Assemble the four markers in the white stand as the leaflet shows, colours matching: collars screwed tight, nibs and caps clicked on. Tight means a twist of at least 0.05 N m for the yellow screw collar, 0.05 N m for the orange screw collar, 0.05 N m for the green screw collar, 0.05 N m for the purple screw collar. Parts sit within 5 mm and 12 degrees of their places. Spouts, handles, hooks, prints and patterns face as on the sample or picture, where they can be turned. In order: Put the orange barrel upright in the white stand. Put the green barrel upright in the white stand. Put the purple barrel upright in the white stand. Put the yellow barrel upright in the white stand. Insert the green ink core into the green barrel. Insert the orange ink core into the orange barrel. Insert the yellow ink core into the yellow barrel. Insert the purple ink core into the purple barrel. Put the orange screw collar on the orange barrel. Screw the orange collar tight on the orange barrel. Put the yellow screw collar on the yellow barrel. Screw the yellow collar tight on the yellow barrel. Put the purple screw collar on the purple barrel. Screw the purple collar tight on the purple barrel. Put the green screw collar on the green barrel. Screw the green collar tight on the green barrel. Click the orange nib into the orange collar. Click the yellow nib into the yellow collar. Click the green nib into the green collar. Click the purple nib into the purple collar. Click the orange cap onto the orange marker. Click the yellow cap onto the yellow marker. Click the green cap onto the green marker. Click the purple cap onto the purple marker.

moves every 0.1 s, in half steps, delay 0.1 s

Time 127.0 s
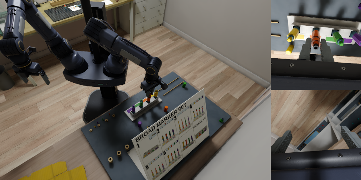C551 R369663394500600500600500491110e352587468 L522688393500600500422501438020e455600421

L501504502
hold
L501502502
L501502502
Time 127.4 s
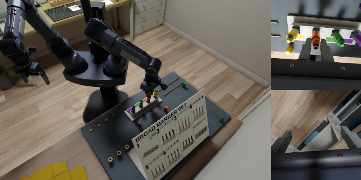C551 R369663394500600500600500491110e352587468 L522689393500600501422501438020e455601420

L501504502
L501504502
L501498502
hold
hold
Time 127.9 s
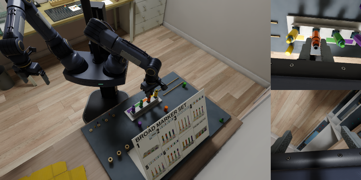C551 R369663394500600500600500491110e352587468 L522689393500600500421500438020e455601420

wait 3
L499500502500526500500
L499500502500556500500
L501500502500582500500
L501502502500600500500
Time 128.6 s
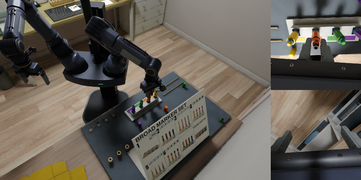C551 R369663394500600500600500491110e352587468 L522689393500600500408501461020e459597425

L501502502501608502500
L501502502500604500500
L501502502500580500500
L499500502500552500500
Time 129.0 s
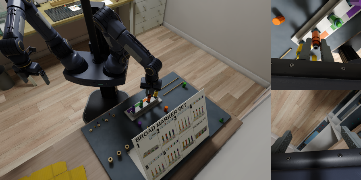C551 R369663394500600500600500491110e352587468 L522689393500600500406500533020e469590434

L501500502500538500500
L501502502500536500500
L501500502500536500500
L501500502500540500500
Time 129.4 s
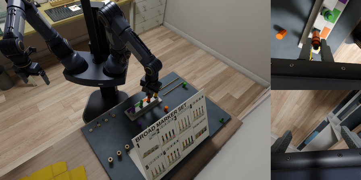C551 R369663394500600500600500491110e352587468 L522690393500600500419500559020e473589437

L501502502500564500500
L501502502500590500500
L501502502500606500500
L501502502500608500500
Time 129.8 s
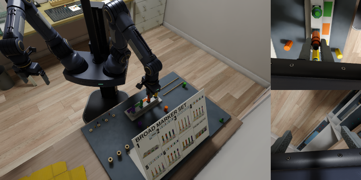C551 R369663394500600500600500491110e352587468 L522690393501600500459500591020e482587444

L501502502500610500500
L501502502498610501500
L501502502498608501500
L501502502500608500500
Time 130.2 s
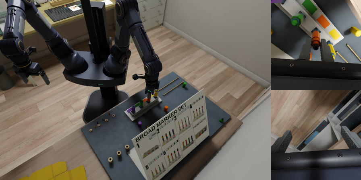C551 R369663394500600500600500491110e352587468 L522690393500600500537500593020e494586451

L499500502500608500500
L499500502500608500500
L501502502500610500500
L501500502500610500500
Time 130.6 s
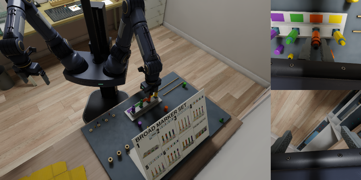C551 R369663394500600500600500491110e352587468 L522690393500600500592500540020e499587454

L501500502500610500500
L499500502500608500500
L499500502500610500500
L499500502501610502500
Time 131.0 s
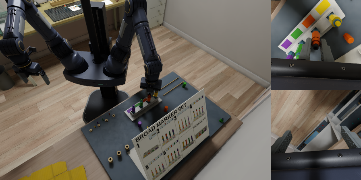C551 R369663394500600500600500491110e352587468 L522690393500600500593500462020e501588455

L501500502501608502500
L501500502500610500500
L499500502498610501500
L499500502500610500500
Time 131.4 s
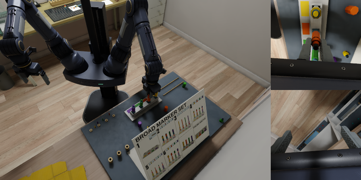C551 R369663394500600500600500491110e352587468 L522690393500600500548500412020e502588455

L499500502500610500500
L501500502500604500500
L501500502500580500500
L499500502500552500500
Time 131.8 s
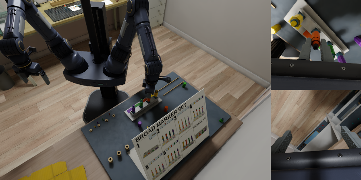C551 R369663394500600500600500491110e352587468 L522690393500600501465500406020e503588456

L499500502500540500500
L501500502500536500500
L501500502500536500500
L501500502500538500500
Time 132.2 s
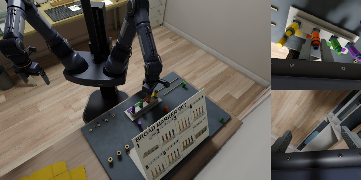C551 R369663394500600500600500491110e352587468 L522690393500600501442501419020e503588456

L501500502500546500500
L499500502500554500500
L499500502500538500500
hold
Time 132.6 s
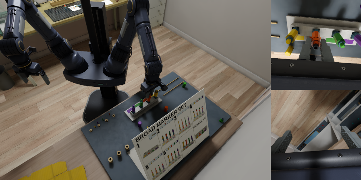C551 R369663394500600500600500491110e352587468 L522690393500600501416501446020e504588456

hold
hold
L501500502498500501510
hold
hold
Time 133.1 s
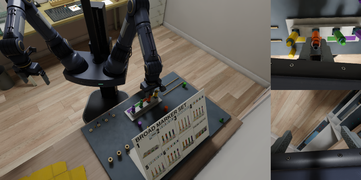C551 R369663394500600500600500491110e352587468 L522690393500600500415500448020e504588456

hold
hold
hold
L499498502500484500500
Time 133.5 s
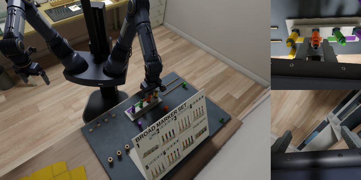C551 R369663394500600500600500491110e352587468 L522690393500600500415500448030e504588456

L499496502500458500500
L499496502500428500500e493498496
L501498502500402500500
L499498502500388500500
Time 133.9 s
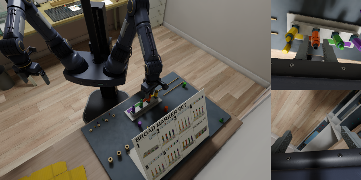C551 R369663394500600500600500491110e352587468 L522690393500600500440500420030e503588455

L501498502500384500500
L501498502500382500500
L501500502500380500500
L499500502500382500500
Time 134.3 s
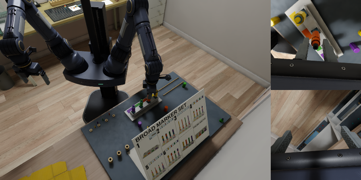C551 R369663394500600500600500491110e352587468 L523690393499600500520500402030e502588455

L499498502500382500500
L499498502500382500500e490498495
L499498502500382500500
L498498501500380500500
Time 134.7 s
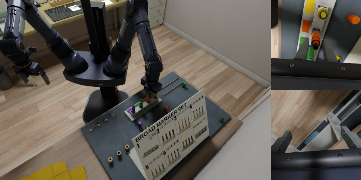C551 R370663394500600500600500491110e352587468 L522690393499600500587500451030e500587455

L501500502500382500500
L501500502500380500500
L499498502500382500500
L499498502500382500500e480496489
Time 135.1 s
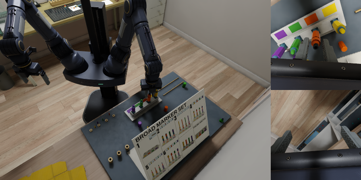C551 R369663394500600500600500491110e352587468 L522690393500600499594500533030e499587454

L499498504500380500500
L499498502500384500500
L501500502500382500500e465498479
L501500502500382500500
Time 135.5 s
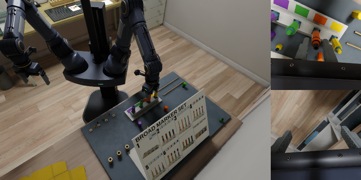C551 R369663394500600500600500491110e352587468 L522690393500600500536500593030e493586451

L501498502500384500500
L501498502500382500500
L499498502500382500500
L499498502499382498500
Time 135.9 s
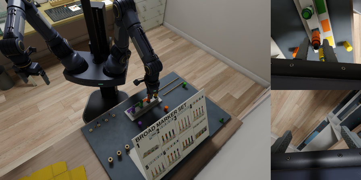C551 R369663394500600500600500491110e352587468 L523690393500600501453500588030e482587443

L499498502499384498500
L501500502500382500500
L501500502500382500500
L501500502500382500500
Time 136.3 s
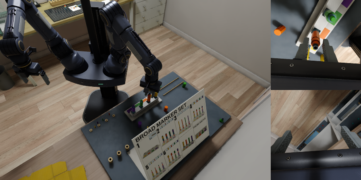C551 R369663394500600500600500491110e352587468 L522690393500600501403500523030e468591433

L499498502500382500500
L501498502500392500500
L501498502500412500500
L501500502500442500497
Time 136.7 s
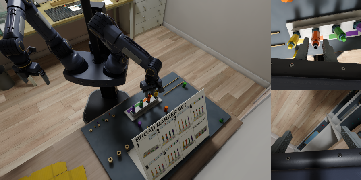C551 R369663394500600500600500491110e352587468 L522690393500600501416500446030e458599422

L499500502500472500500
hold
hold
L501498502499500498497
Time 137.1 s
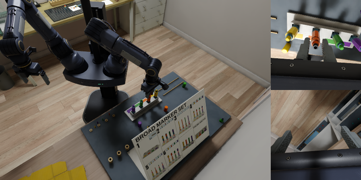C551 R369663394500600500600500491110e352587468 L522690393499600501428500430027e456600420

hold
L501500502500500500497
L501500502
L501500502500502500497
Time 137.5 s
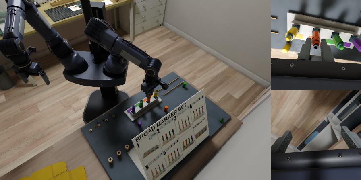C551 R369663394500600500600500491110e352587468 L522690393500600501428501430021e456600420

hold
L501498502498500501500
hold
hold
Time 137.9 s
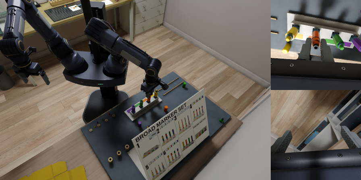C551 R369663394500600500600500491110e352587468 L522690393500600500428500431020e456600421

hold
L501500502500526500500
L501500502500558500500
L501500502500586500500
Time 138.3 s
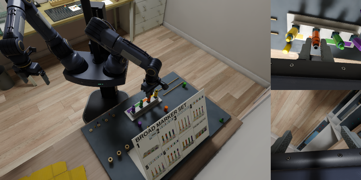C551 R369663394500600500600500491110e352587468 L522690393500600501420500440020e458598423

L501500502500602500500
L501500502500610500500
L501500502500610500500
L501500502500610500500
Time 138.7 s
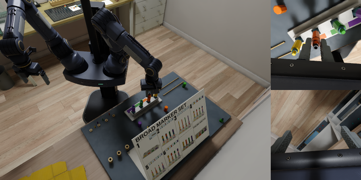C551 R369663394500600500600500491110e352587468 L522690393500600501400500509020e468591433

L501500502498612501500
L501500502498614501500
L501500502500612500500
L498500501500612500500
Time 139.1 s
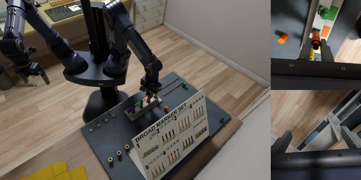C551 R369663394500600500600500491110e352587468 L522690393500600500439500579020e481587443

L498500501500610500500
L501500502500610500500
L501500502500610500500
L501500502498610501500
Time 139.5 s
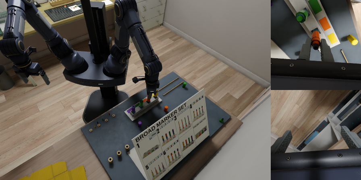C551 R369663394500600500600500491110e352587468 L522690393501600500515500599020e492587450

L501500502498612501500
L499500502500612500500
L499500502500608500500
L501500502500580500500
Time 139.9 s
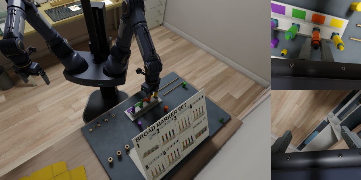C551 R369663394500600500600500491110e352587468 L522690393500600499576500565020e498587453

L501500502500556500500
L499500502500540500500
L499500502500536500500
L499500502500536500500
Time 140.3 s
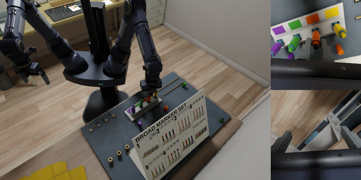C551 R369663394500600500600500491110e352587468 L522690393500600499598500520020e500587454

L501500502500542500500
L501500502500566500500
L501500502500594500500
L499500502500610500500
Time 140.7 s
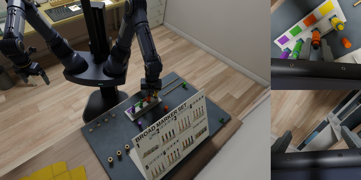C551 R369663394500600500600500491110e352587468 L522690393500600500598500480020e501588455

L499500502500614500500
L501500502500614500500
L501500502500614500500
L501500502500614500500
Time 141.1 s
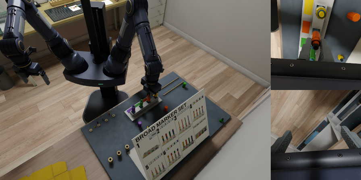C551 R369663394500600500600500491110e352587468 L522690393499600500553501415020e502588455

L501500502500610500500
L501500502500594500500
L501500502498578501500
L501500502498560501500
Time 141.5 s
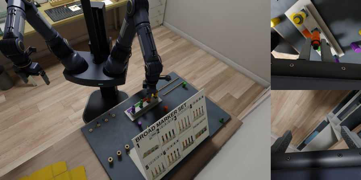C551 R369663394500600500600500491110e352587468 L522690393499600501484501401020e503588455

L501500502500550500500
L499500502499544498500
L499500502499542498500
L501500502500544500500
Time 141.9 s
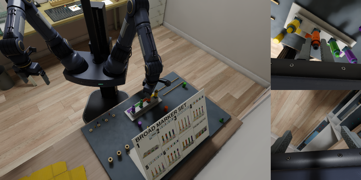C551 R369663394500600500600500491110e352587468 L522690393500600501449500414020e503588456

L501500502500544500500
L501500502500544500500
L501500502498540501500
L501500502500528500500
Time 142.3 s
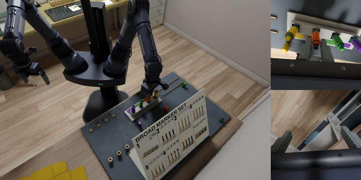C551 R369663394500600500600500491110e352587468 L522690393500600501427501431020e503589456

L501500502500516500500
L499500502500510500500
L499500502500508500500
L501500502500508500500
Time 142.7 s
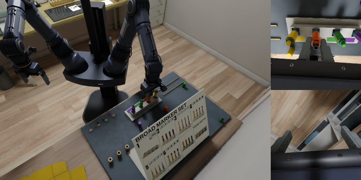C551 R369663394500600500600500491110e352587468 L522690393500600501417500444020e504589456

L501500502500508500500
hold
hold
L501500502498500501509
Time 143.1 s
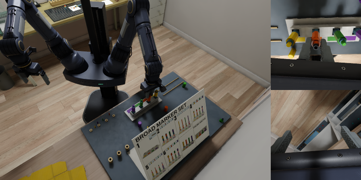C551 R369663394500600500600500491110e352587468 L522690393500600501415500448020e504589455

hold
hold
hold
L499498502499494498500
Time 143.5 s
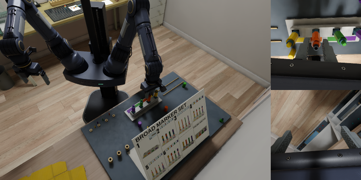C551 R369663394500600500600500491110e352587468 L523691393499600500415500448029e504589456

L499498502499470498500
L499496502500440500500e493498496
L499498502500410500500
L498498501500390500500
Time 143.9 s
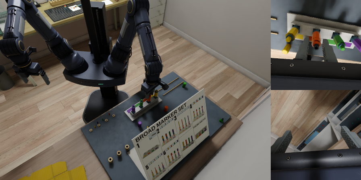C551 R369663394500600500600500491110e352587468 L522690393500600500441500419029e503588455

L501498502500378500500
L501498502500378500500
L499498502500378500500
L499500502500376500500
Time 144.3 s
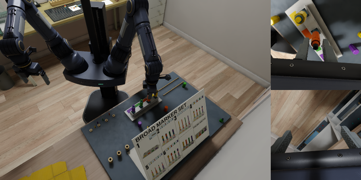C551 R369663394500600500600500491110e352587468 L522690393499600500525500403029e502588455

L498500501500378500500
L501498502500378500500e490498493
L501498502500378500500
L499498502500376500500
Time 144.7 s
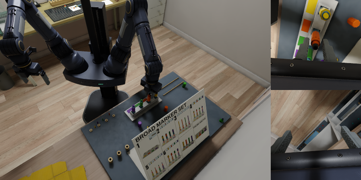C551 R369663393500600500600500491110e352587468 L523690393500600500591500458029e500588454

L499498502500376500500
L499498502500382500500
L499500502500394500500
L499500502500420500497
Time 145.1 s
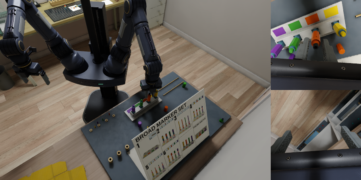C551 R369663394500600500600500491110e352587468 L522690393500600500595500532029e500587454

L501498502500454500500
hold
hold
L499500502500500500497
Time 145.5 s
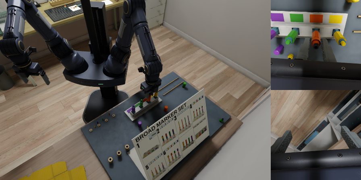C551 R369663394500600500600500491110e352587468 L522690393500600500582500557026e499587454

hold
L501498502500500500497
L501498502
L501498502500502500497
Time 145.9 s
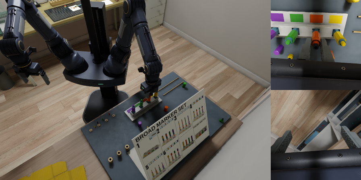C551 R369663394500600500600500491110e352587468 L523690393500600500582500558020e498587453

hold
hold
hold
L499500502500516500500
L499500502500534500500
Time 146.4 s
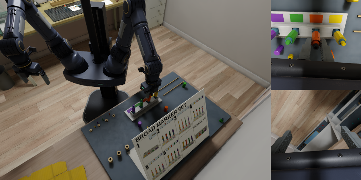C551 R369663394500600500600500491110e352587468 L523690393500600500583500556020e499587453

L499500502500542500500
L499498502500542500500
L499498502500542500500
L499500502500544500500
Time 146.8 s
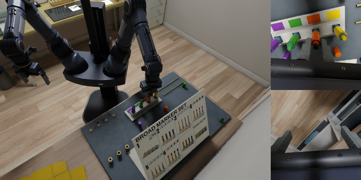C551 R369663394500600500600500491110e352587468 L522690393500600500596500529020e500587454

L499500502500542500500
L499498502500542500500
L499498502500542500500
L501498502500542500500
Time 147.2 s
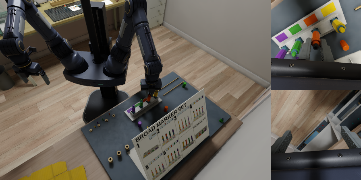C551 R369663394500600500600500491110e352587468 L522690393500600500600500498020e501588455

L501498502500542500500
L499498502500542500500
L499498502500544500500
L499498502500544500500
